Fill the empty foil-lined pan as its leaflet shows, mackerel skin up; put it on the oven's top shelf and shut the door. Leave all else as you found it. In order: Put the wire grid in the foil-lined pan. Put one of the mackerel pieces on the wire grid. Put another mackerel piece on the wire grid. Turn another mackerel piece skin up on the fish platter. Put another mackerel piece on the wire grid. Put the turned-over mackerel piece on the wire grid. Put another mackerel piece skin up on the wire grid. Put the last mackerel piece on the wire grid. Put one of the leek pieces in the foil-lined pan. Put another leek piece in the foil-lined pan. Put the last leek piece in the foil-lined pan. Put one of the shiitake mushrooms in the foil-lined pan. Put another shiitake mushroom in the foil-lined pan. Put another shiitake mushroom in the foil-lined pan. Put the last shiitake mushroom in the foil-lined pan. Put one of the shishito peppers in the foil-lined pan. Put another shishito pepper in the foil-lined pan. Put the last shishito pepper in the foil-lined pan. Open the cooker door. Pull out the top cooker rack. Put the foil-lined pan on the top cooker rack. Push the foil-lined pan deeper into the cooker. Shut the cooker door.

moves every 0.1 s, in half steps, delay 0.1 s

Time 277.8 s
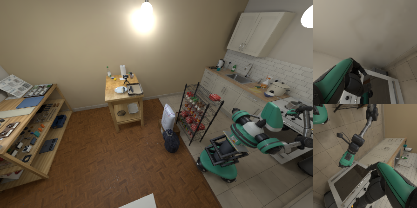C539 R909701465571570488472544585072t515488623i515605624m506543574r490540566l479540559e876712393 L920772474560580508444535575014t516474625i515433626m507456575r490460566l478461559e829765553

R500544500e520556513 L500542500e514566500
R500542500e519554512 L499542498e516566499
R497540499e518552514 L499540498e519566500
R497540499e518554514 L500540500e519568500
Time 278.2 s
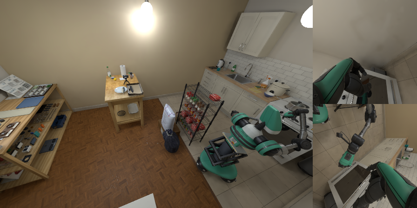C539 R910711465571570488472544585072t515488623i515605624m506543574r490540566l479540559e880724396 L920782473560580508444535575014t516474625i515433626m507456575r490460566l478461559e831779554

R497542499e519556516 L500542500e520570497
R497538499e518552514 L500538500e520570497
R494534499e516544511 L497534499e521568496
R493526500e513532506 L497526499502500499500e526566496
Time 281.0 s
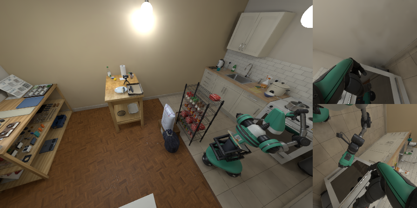C539 R941722480571569485475544586072t515488623i515605624m506543574r490540566l479540559e919740416 L953793488561579506447536577014t516474625i515433626m507456575r490460566l478461559e878804571

B534515495
B531514495
B528513496
B526512496
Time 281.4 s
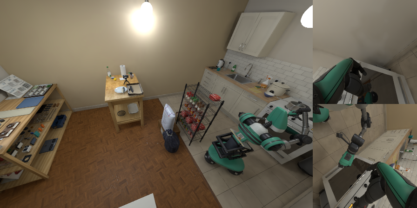C539 R957722486571569484477544587072t515488623i515605624m506543574r490540566l479540559e932740422 L968793495561579505448536578014t516474625i515433626m507456575r490460566l478461559e893804577

B522510497
B518508497
B514506498
B510504499
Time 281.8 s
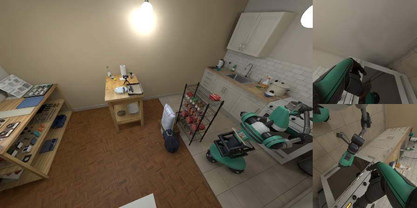C539 R966723490571569484477544587072t515488623i515605624m506543574r490540566l479540559e940740426 L977794498561579504449536578014t516474625i515433626m507456575r490460566l478461559e903804582

hold
hold
hold
hold
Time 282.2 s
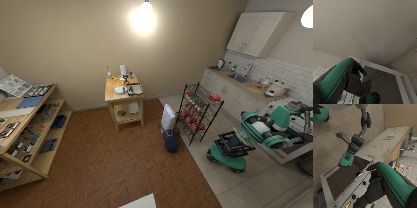C539 R968723491571569483477544587072t515488623i515605624m506543574r490540566l479540559e942740427 L980794499561579504449536578014t516474625i515433626m507456575r490460566l478461559e905804583

hold
hold
hold
hold
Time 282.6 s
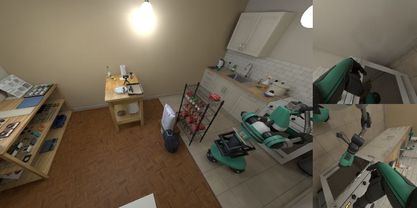C539 R968722491571569483478544587072t515488623i515605624m506543574r490540566l479540559e942740427 L980793499562579504449536578014t516474625i515433626m507456575r490460566l478461559e905804583

hold
Ri501500500m500500502
Ri504500500m499503518
Ri506501501m499519539
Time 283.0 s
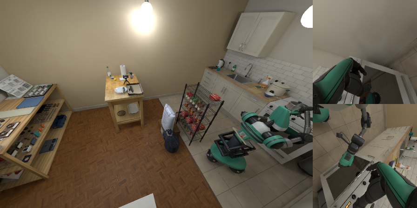C539 R968722491571569483478544587072t515488623i516605624m506543576r490540566l479540559e942740427 L980793499562579504449536578014t516474625i515433626m507456575r490460566l478461559e905804583

Ri507501500m500552545
Rm501554530
Rm501535509
Rm501518500
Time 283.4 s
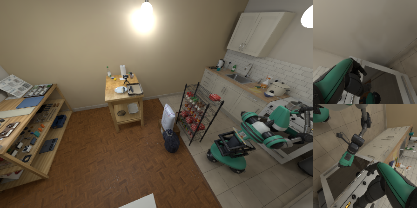C539 R968722491571569483478544587096t515488623i523603625m506595626r490540566l479540559e942740427 L980793499562579504449536578014t516474625i515433626m507456575r490460566l478461559e905804583

hold
hold
Lt499502501i500496501m499500502r500500501
Lt499512502i500485502m499498517r500503508l500500502
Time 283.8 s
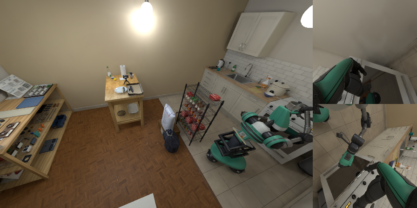C539 R968722491571569483478544587096t515488623i523602625m506606625r490540566l479540559e942740427 L980793499562579504449536578014t516474625i515433626m507456575r490460566l478461559e905804583

Lt499526501i501476501m498478540r498495533l502502521
Lt500532498i505470498m498456544r497467552l498483544
Lt501526496i503477496m498447530r494436543l492448543
Li505487497m500460510r499443520l490438520
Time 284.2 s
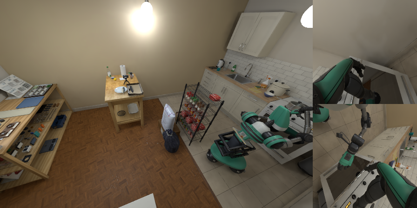C539 R968722491571569483478544587096t515488623i523602625m506606625r490540566l479540559e942740427 L980793499562579504449536578075t515503625i518402626m504425621r485443613l478454596e905804583

Lm500479501r502471503l496460500
Li502497499m500491499r502488498l500481493
Ll501492496
Lm500499500
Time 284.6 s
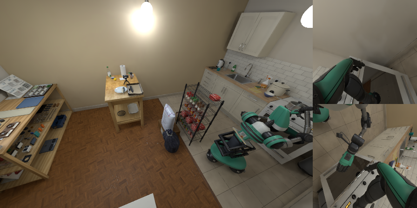C539 R968722491571569483478544587096t515488623i523602625m506606625r490540566l479540559e942740427 L980793499562579504449536578096t515512623i521396625m504394625r487396622l472399604e905804583

L500502504498498501500
L506508513492492510500
L512516528484484519500
L519526545474474530500e483518499
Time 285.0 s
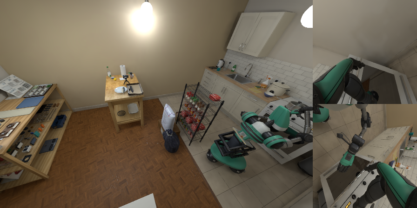C539 R968722491571569483478544587096t515488623i523602625m506606625r490540566l479540559e942740427 L980794500560580504446536576096t515512623i521397625m504394625r488394621l472396602e905804583

L520536563465464538500e474526500
L521548579455456549500e468528501
L516558594448446556500e460528504
L511566609440436563500e454530502
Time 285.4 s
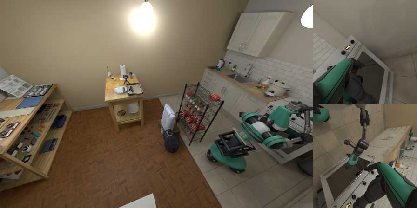C539 R968722491571569484478544587096t515488623i523602625m506606625r490540566l479540559e942740427 L983802511537593494422534552096t515512623i521397625m504394625r488394621l472396602e900808583

L499572620434428569500e447530502
L488576632430422574500e441528504
L473578642429416575500e435526505
L457580647427410576500
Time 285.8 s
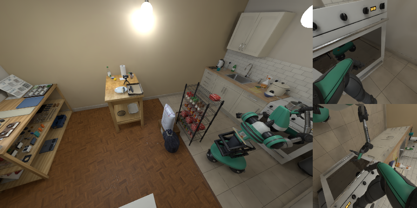C539 R968722491571569484478544587096t515488623i523602625m506606625r490540566l479540559e942740427 L981818537499589454401494491096t515512623i521397625m504394625r488393621l472396602e889814584

L442576649427408576500
L428568650429408575500
L415560647431410571500e425502504
L406552641435412566500e424496507
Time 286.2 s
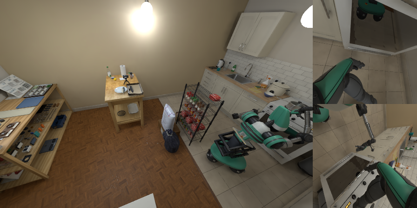C539 R968722491571569484477544587096t515488623i523602625m506606625r490540566l479540559e942740427 L971830562501558418433440457096t515512623i521397625m504394625r488393621l472396602e874819584

L399540633439418561500e429490507
L397528623445424555500e435490505
L399516607450432548500e441486504
L406510591457442541500e448486504
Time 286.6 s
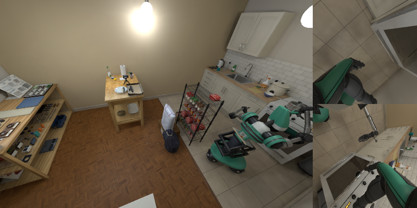C539 R968722491571569484478544587096t515488623i523602625m506606625r490540566l479540559e942740427 L951838592541524412498404473096t515512623i521396625m504394625r488393621l472396602e859818585

L417504575463452532500e457484503
L431500559471462525500e466486502
L447496544478472518500e477488500
L466496526486484511500e487492501
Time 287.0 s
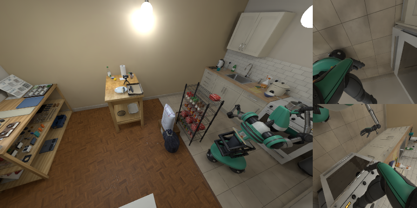C539 R968722491571569484478544587096t515488623i523602625m506606625r490540566l479540559e942740427 L936839607564515425524403501096t515512623i521396625m504394625r488393621l472396602e850815585

L484498512
L495500503498498501500
hold
hold
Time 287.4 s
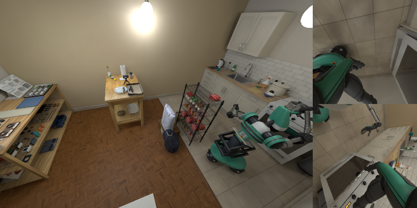C539 R968722491571569483478544587096t515488623i523602625m506606625r490540566l479540559e942740427 L933838610567514427527404507096t515512623i521396625m504394625r488393621l472396602e848814585

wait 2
R508506497504502500500t500504501i501497500m500495500
R518514496510506501500t500510501i501492500m500489500e506510480 L500498500
R535526492517512501500t500513501i500492499m500488500e508518453
R548536489526518500500t500513500i500495498m500488500e509524435
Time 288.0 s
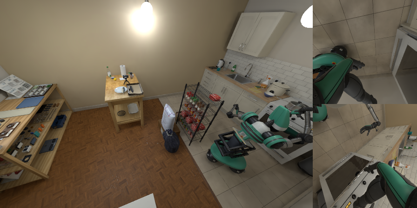C539 R970724491570569484479541589091t515493624i524597627m506600625r490540566l479540559e943741426 L933838610567514427527404507096t515512623i521396625m504394625r488393621l472396602e848814585

R555544487532520502500t500512500i500493499m500488500e510534428
R560546486533520501500t500512500i500488500m500488500
R563548487533520501500t500512500i500487500m500488500
R563546487533522501500t500502500i500499500m500499500
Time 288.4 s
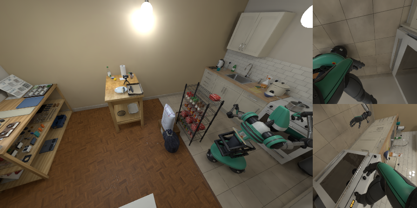C539 R980732489568572489492523597061t515509624i524586625m506584625r490540566l479540559e945748413 L933838610567514427527404507096t515512623i521396625m504394625r488393621l472396602e848814585

R562546485532522502500t500508499i500498500m500497499r500501498l500500499
R560546486533522501500t500502500i500496500m500497500r500501500l500499500
R560548486533522501500t500503500i500495500
R560548486533522501500t500502500i500498500m500499500r500500501
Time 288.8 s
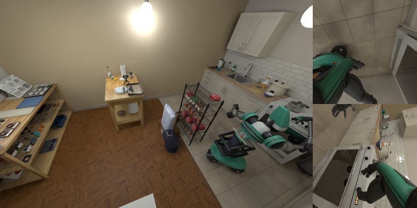C539 R991741487566575494505503600049t515517624i524581625m506580625r490540565l479540559e946760405 L933838610567514427527404507096t515512623i521396625m504394625r488393621l472396602e848814585

R562548485533520501500t500511498i500496499m500496499r500500498l500501498
R562548485533522501500t500499500i500499500m500499500r500499500l501500500
R560548486531522500500m500500501
R560548486531522500500t500494501r500500501l500500501
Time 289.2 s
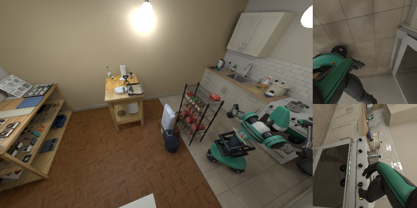C539 R999752484565576503522477595037t515523623i524575625m506575625r490540565l479539558e945773400 L933838610567514427527404507096t515512623i521396625m504394625r488393621l472396602e848814585

R560548486532522499500m500501500
R562548485533522501500e485550488
R562548485533522501500
R560548486532522499500
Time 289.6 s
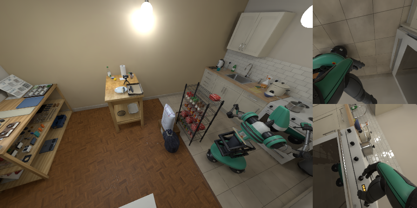C539 R999762481566575509537457583044t515517624i524576625m506576625r490540566l478539559e943784398 L933838610567514427527404507096t515512623i521396625m504394625r488393621l472396602e848814585

R559550489532522499500
R561548488533522501500
R560548486533522501500
R560548486532522499500
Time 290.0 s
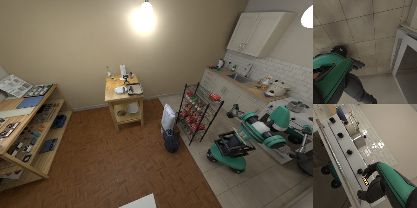C539 R999772479567572516549440564044t515517624i524576625m506577625r490540566l478539559e940794399 L933838610567514427527404507096t515512623i521396625m504394625r488393621l472396602e848814585

R560548486532522499500
R561548488532522499500
R558546487531522500500
R554544488529520501500
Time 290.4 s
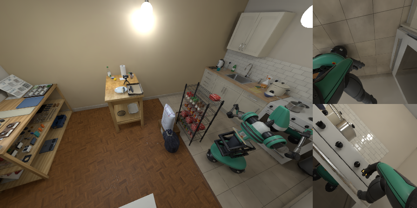C539 R999782476570568522557428540044t515517624i524576625m506577625r490540566l478539559e938803406 L933838610567514427527404507096t515512623i521396625m504394625r488393621l472396602e848814585

R541532491522516501500e496518535
R526522496514510500500e498508520
R512508497506506499500e500502507
hold
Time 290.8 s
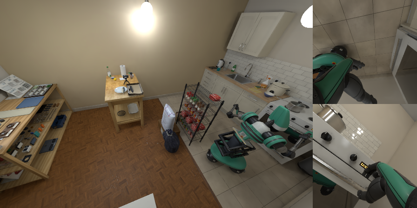C539 R999789475572565525561424522044t515517624i524576625m506577625r490540566l478539559e937807413 L933838610567514427527404507096t515512623i521396625m504394625r488393621l472396602e848814585

hold
hold
hold
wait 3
R519514512
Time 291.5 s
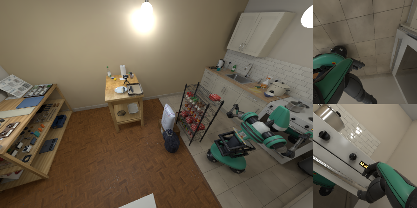C539 R999790475572564524561424521044t515517624i524576625m506577625r490540566l478539559e937807413 L933838610567514427527404507096t515512623i521396625m504394625r488393621l472396602e848814585

R539528521
R546534525500498500500
R542530519
R535526514502500499500
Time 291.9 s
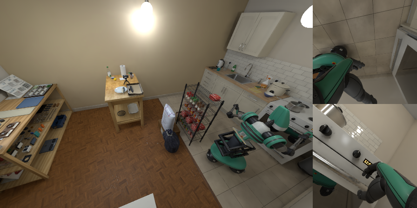C539 R999795479572565525561424521044t515517624i524576625m506577625r490540566l478539559e939804419 L933838610567514427527404507096t515512623i521396625m504394625r488393621l472396602e848814585

R528524511
R525522510
R524518509
R515512505
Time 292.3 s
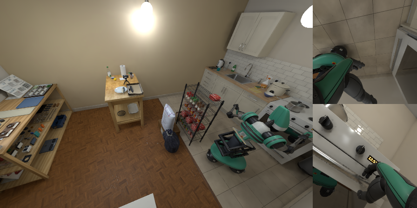C539 R999799481572564525561423521044t515517624i524576625m506577625r490540566l478539559e941800425 L933838610567514427527404507096t515512623i521396625m504394625r488393621l472396602e848814585

hold
hold
Rt500503500i500497500m500497500
Rt500505500i500495500m500495500
Rt500505500i500495500
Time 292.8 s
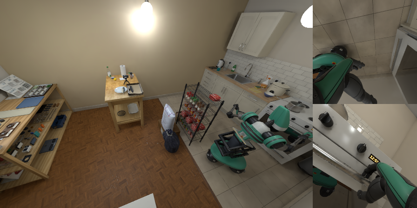C539 R999801481572564525561423521044t515517624i524576625m506576625r490540566l478539559e942798427 L933838610567514427527404507096t515512623i521396625m504394625r488393621l472396602e848814585

Rt500505500i500495500m500495500
Rt500504500i500495500m500495500
Rt500504500i500495500m500495500
Rt500504500i500495500m500495500
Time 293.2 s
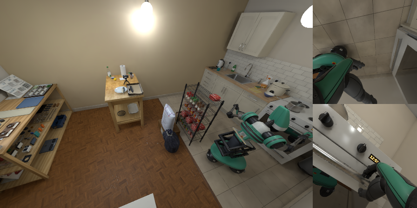C539 R999801481572564525561423521032t515523624i524570625m506570625r490540566l478539559e942798427 L933838610567514427527404507096t515512623i521396625m504394625r488393621l472396602e848814585

Rt500504500i500495500m500495500
Rt500504500i500495500m500495500
Rt500505500i500495500m500495500
Rt500505500i500495500m500495500
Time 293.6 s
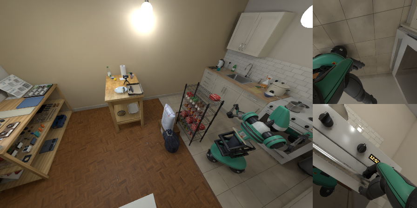C539 R999801481572564525561423521021t515528624i524563625m506564625r490540566l478539559e942798427 L933838610567514427527404507096t515512623i521396625m504394625r488393621l472396602e848814585

Rt499505500i500495500m500495500
Rt499505500i500495500m500495500
Rt500505500i500495500m500495500
Rt500501500i500494500m500495500
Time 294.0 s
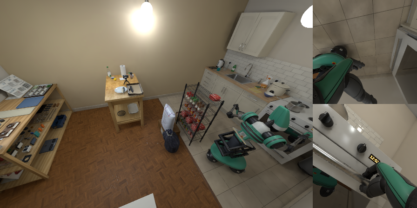C539 R999801481572564525561423521007t515534625i524556626m506556625r490540566l478539559e942798427 L933838610567514427527404507096t515512623i521396625m504394625r488393621l472396602e848814585

Rt501506498i499496499m500498499
R500500500t502520493i497489495m499493496r500500498l501500498
Rt504532486i495483492m499489493r500500497
Rt504533483i496483491m499488492r500500497l501501497
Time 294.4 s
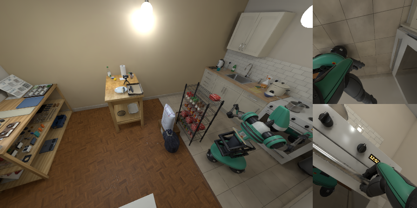C539 R999801481572564525561423521001t515537624i524554626m506551624r490540566l478539559e942798428 L933838610567514427527404507096t515512623i521396625m504394625r488393621l472396602e848814585

Ri497483492m499490494r500500497
Rt504530485r500500497l501500498
Rr500500497l500500498
Rt505528486i501483492r500500497l500500498
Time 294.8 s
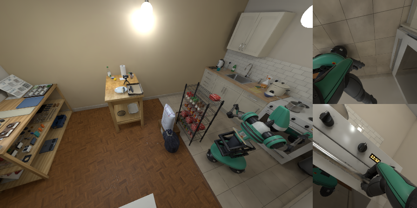C539 R999802482572564525561423521000t514541622i518553624m505548622r490540562l479540556e942798428 L933838610567514427527404507096t515512623i521396625m504394625r488393621l472396602e848814585

hold
R498492497r500501497l500501498
R491490496t502528486i496485493l500501498
R480488491499498498500
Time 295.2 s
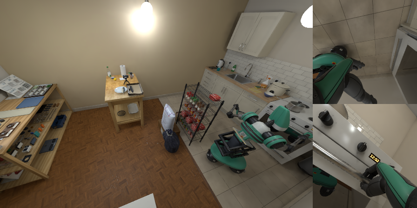C539 R999802481572564525561424520000t517541623i525552624m505547621r490540559l479540553e942798428 L933838610567514427527404507096t515512623i521396625m504394625r488393621l472396602e848814585

R469490488500498496500t500528486r500501499l500501499
R458490486500498493500
R445492483500498493500t502528486i492484494r499501499
R432494478499498491500
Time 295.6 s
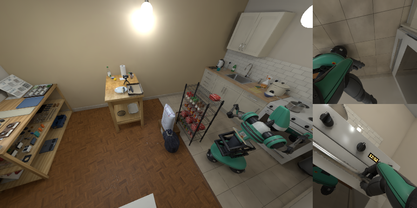C539 R999803480573564526560423520000t518542622i528555625m505548622r490542557l478542551e940803424 L933839610567514427527404507096t515512623i521396625m504394625r488393621l472396602e848814585

R420498474501498490500
R417500472503498489500
R414504471503498489500
R411508470503498489500
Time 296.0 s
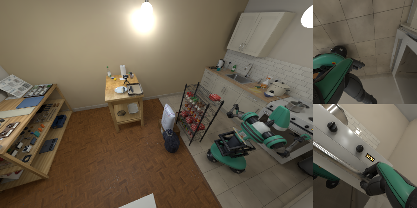C539 R999804476576560526557420519000t518542623i528556626m505549623r490542556l478542551e931816418 L933839610567514427527404507096t515512623i521396625m504394625r488393621l472396602e848814585

R410512469501500490500
R412514468501500490500
R410518469503500489500t501529485r500501499
R407524468502498487500
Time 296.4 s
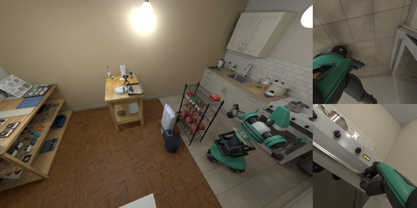C539 R999809470579554527552416517000t518541623i528555626m505548622r490542556l478542551e916828412 L933838610567514427527404507096t515512623i521396625m504394625r488393621l472396602e848814585

R404528467502498487500
R407532468501500490500
R410536469503500489500t501530484i493484493m500492495
R410538469503500489500
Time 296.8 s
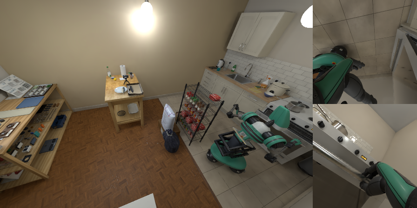C539 R999816464583548529545412515000t518541623i527554625m505548622r490543556l478542551e897838410 L933838610567514427527404507096t515512623i521396625m504394625r488393621l472396602e848814585

R413542469501500490500
R416546470501500490500i494486495m501493496
R417548469503500489500
R418550471503500489500
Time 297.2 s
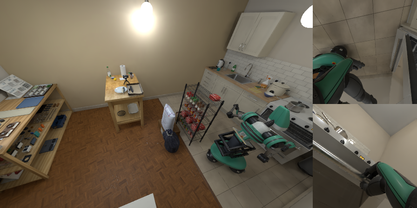C539 R999826459586541530539409513000t517541623i525554625m505547622r490543556l478542551e877841411 L933838610567514427527404507096t515512623i521396625m504394625r488393621l472396602e848814585

R421552471503500489500i497484493
R422554473503498489500e421486521
R427556473503498489500e431486522 L500496486e490496499
R431554477504500491500t502530484i496487495e444486516 L503496467e477492498
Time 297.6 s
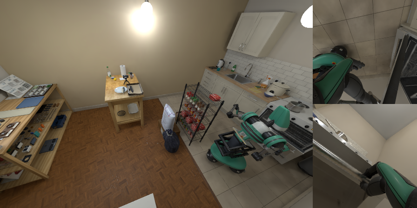C539 R992836454589535530533406511000t518541623i524554625m507547622r490543556l478542551e859840416 L933838610567514427527404507096t515512623i521396625m504394625r488393621l472396602e848814585

R441548480502500492500e459488502 L505494455e474498492
R449540482502500492500e469490488 L507494451e480506487
R461528487e479492482 L508494455
R470518490501498497500e485494483 L508496460
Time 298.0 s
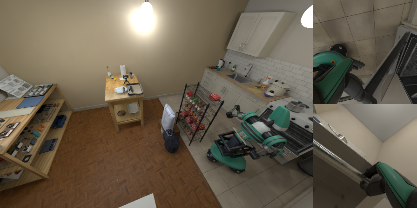C539 R980850450591527531526404509000t518541623i524553625m507546621r490543556l478542551e852838418 L934838602567514428527404506096t515512623i521396625m504394625r488393621l472396602e843814584

R480504494e490494487 L508496464
Re490496492 L508498464
R491490496500500500500t502531483i497488495m498494496 L508498464
L509498466
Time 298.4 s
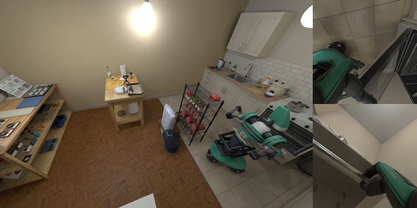C539 R977853449591526532525403509000t518541623i524553625m507546621r490543556l478542551e851838417 L937838594568514428527404506096t515512623i521396625m504394625r488393621l472396602e842816581

R489492497 L505498478
R485496495i497489495m499495497e491496485
R482500494499500498500e492496479 L497498499
R482502494e493494481
